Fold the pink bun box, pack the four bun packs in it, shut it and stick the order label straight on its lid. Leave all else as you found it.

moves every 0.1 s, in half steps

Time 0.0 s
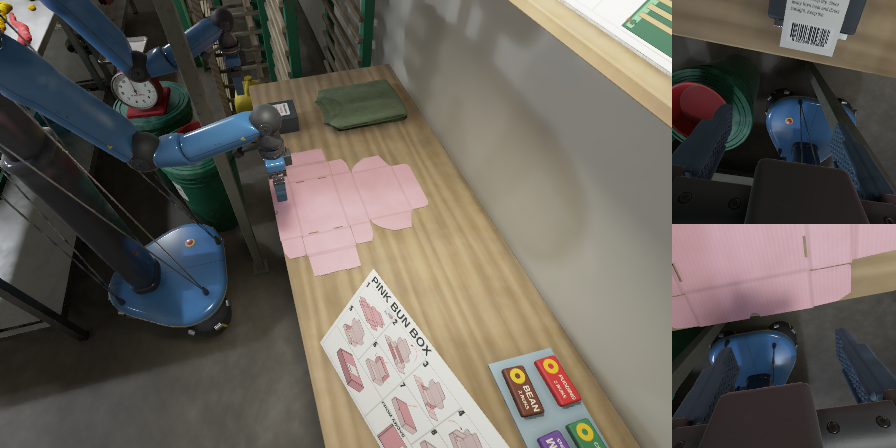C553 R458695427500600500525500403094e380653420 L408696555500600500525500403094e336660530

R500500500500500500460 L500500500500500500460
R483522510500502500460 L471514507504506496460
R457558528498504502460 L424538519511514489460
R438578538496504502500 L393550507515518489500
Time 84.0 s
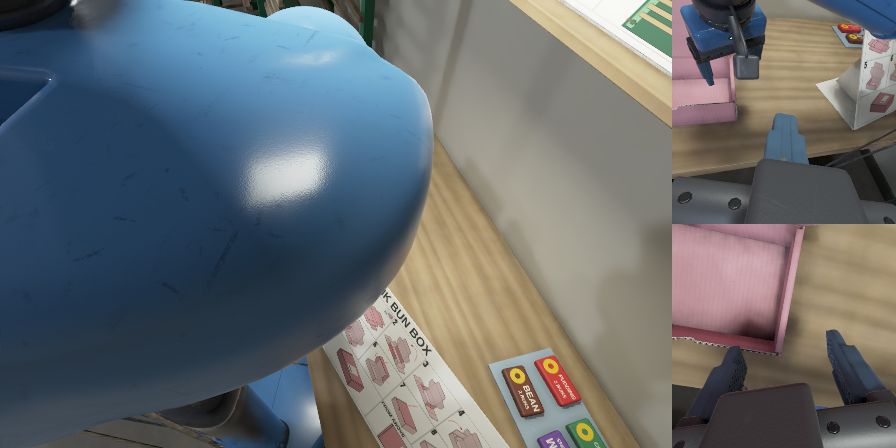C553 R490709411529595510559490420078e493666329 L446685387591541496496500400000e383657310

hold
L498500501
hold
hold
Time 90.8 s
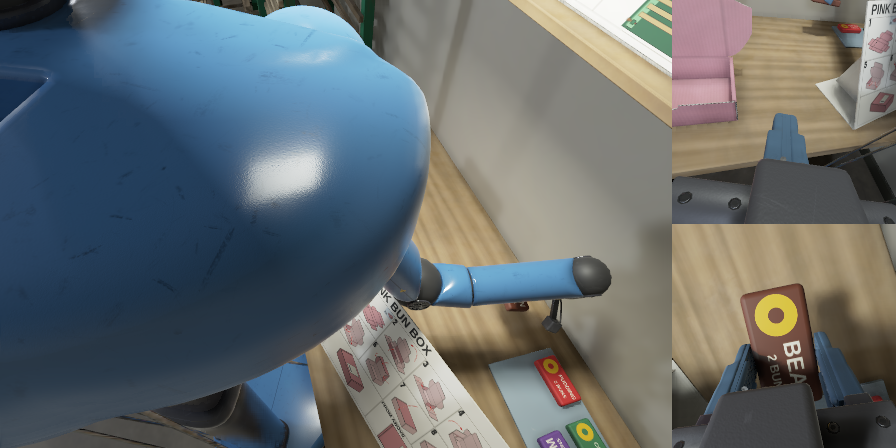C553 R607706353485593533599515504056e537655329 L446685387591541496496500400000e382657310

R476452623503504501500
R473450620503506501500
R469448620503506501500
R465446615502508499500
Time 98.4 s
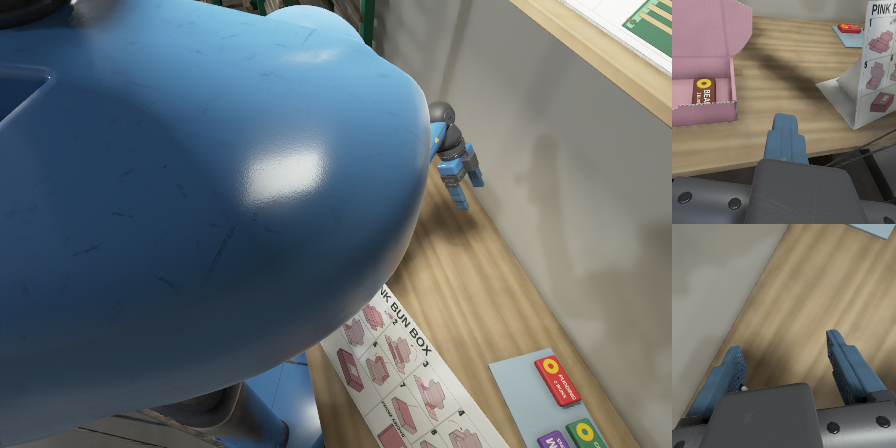C553 R589680399547581466437504422078e515658359 L446685387591541496496500400000e382657310

R580540397495534515500
R571540390497532516500
R560542383500530517500
R551540382504528516500
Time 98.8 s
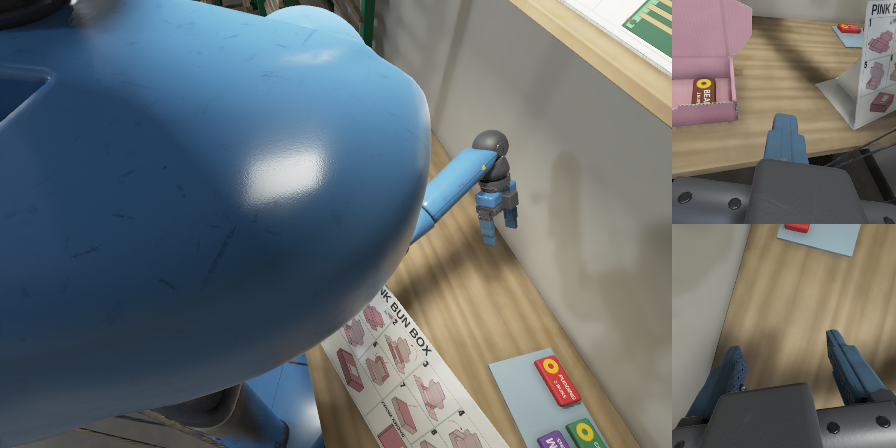C553 R604689375526586456420493440078e525656355 L446685387591541496496500400000e382657310

R546540379505524513500
R540542380506520511500
R535544377505518509500
R532544376507516508500
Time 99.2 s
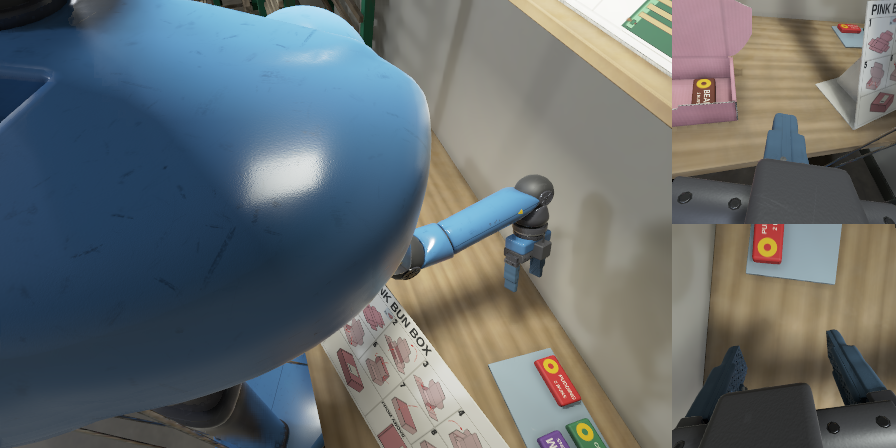C553 R613699348512589457413489452078e531656345 L446685387591541496496500400000e382657310

R532542376506512504500
R530542377503508501500
R528544375502506499500
R526544376504504499500
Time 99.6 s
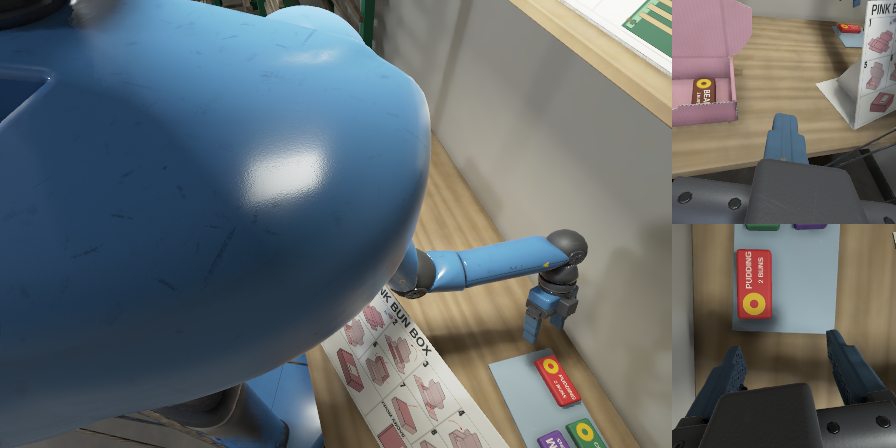C553 R619709320508591459410489458078e535656335 L446685387591541496496500400000e382657310

R521544376503502497500
R519544374501502496500
R514544374502502493500
R510542373503504490500
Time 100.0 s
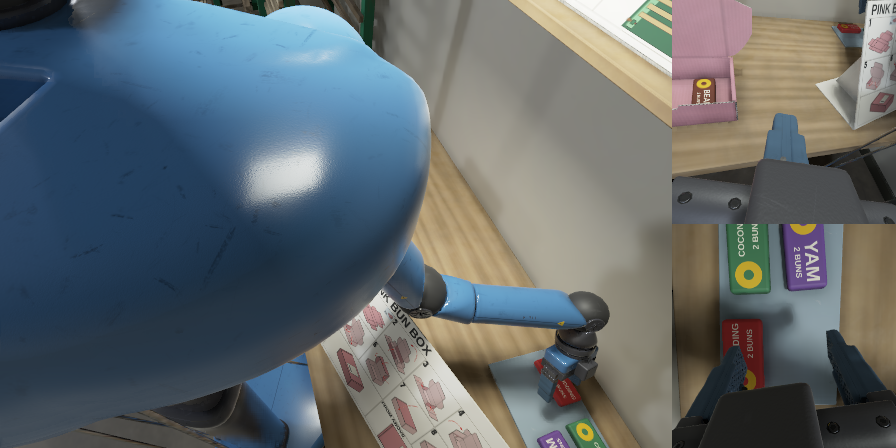C553 R622719291510592461409493460078e538654325 L446685387591541496496500400000e382657310

R505542373507506489500
R504538375508506487500
R500530394507508485500
R499520420506510487500
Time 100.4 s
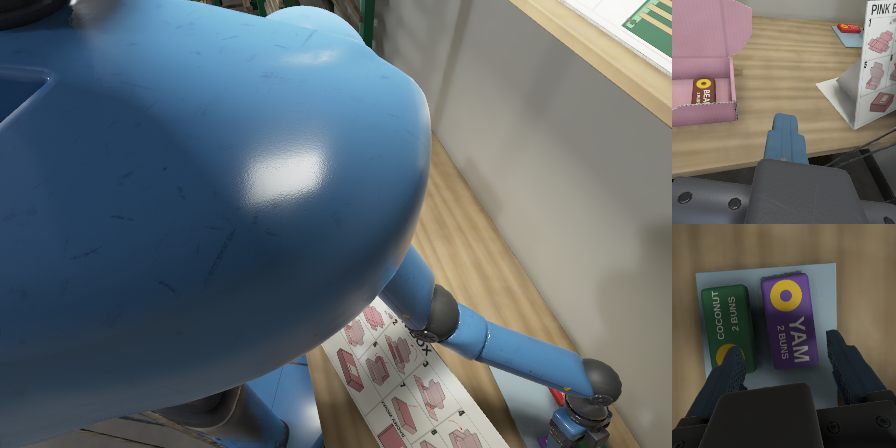C553 R623727268515593466406502465078e540651313 L446685387591541496496500400000e382657310

R500510458504506492500
hold
R499500503
hold
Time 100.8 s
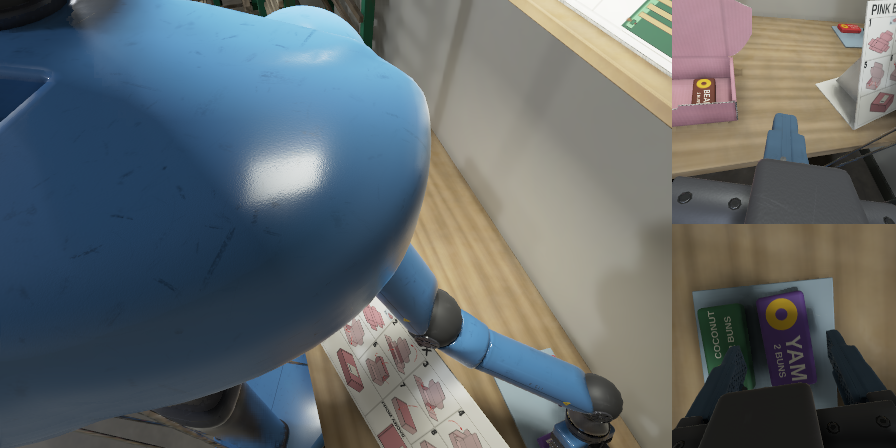C553 R622728263518593467406506467078e541650310 L446685387591541496496500400000e382657310

R500504500500500500488
R504526501
R506550500
R503550501
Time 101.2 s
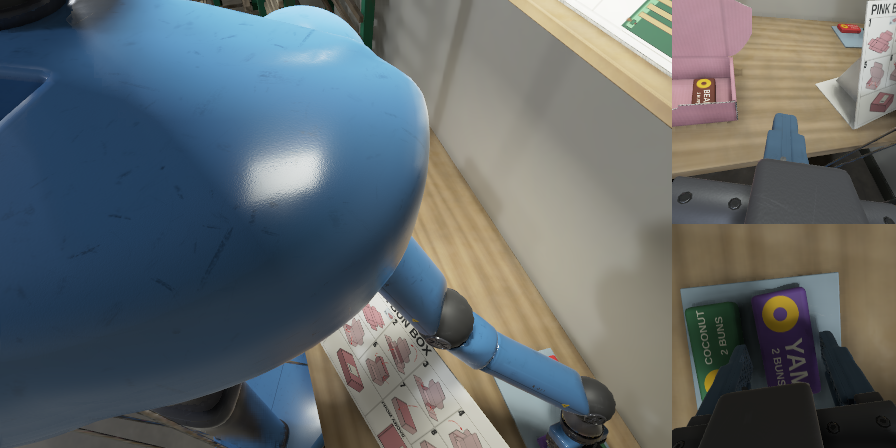C553 R623735263517593467406506467066e545647309 L446685387591540496496500400000e382657310

R503538501500500500483
R501520502
hold
hold
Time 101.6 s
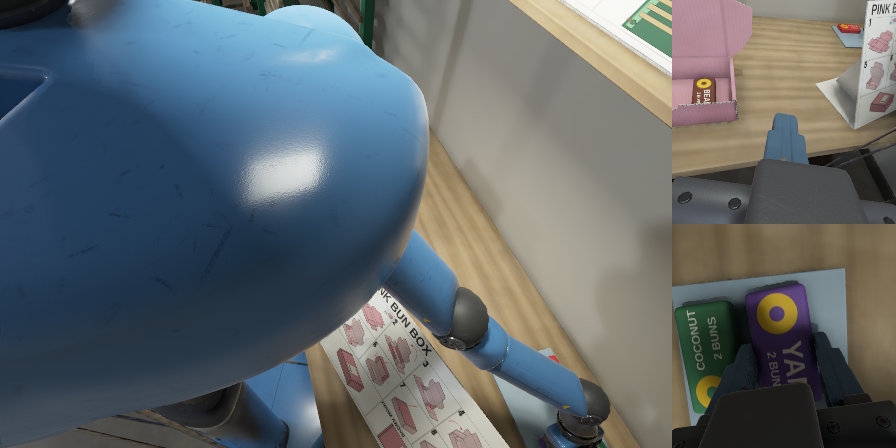C553 R624738263518593466406506467056e549643307 L446685387591540496496500400000e382657310

R498504501
R498492501500500500490
R498476501
R500452500
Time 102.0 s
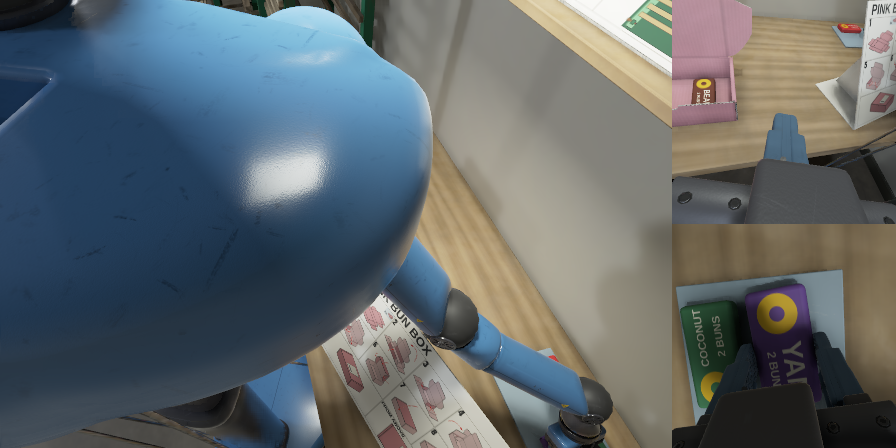C553 R624735263518593467406506467056e546646309 L446685387591541496496500400000e382657310

R499436509
R502440554499498503500
R507450604496496506500
R507454627494498506500
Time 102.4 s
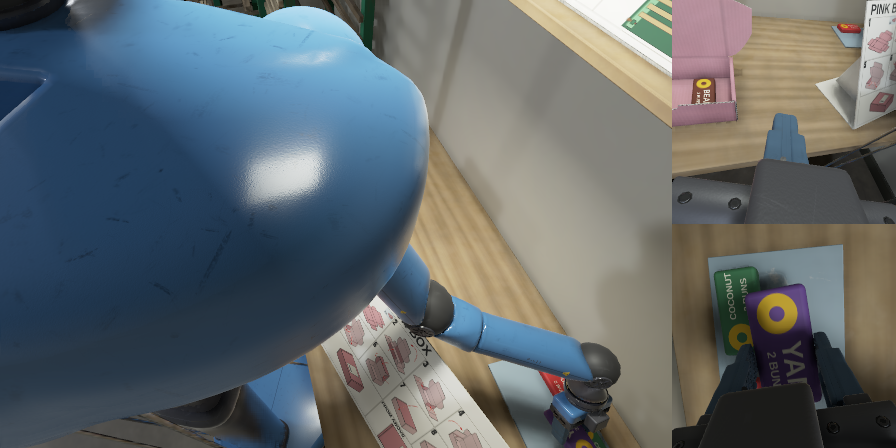C553 R624722278516592465406503466056e539652316 L446685387591541496496500400000e382657310

R504454630496498506500
R500454630498498505500
R495452627498500505500
R490450627497500503500
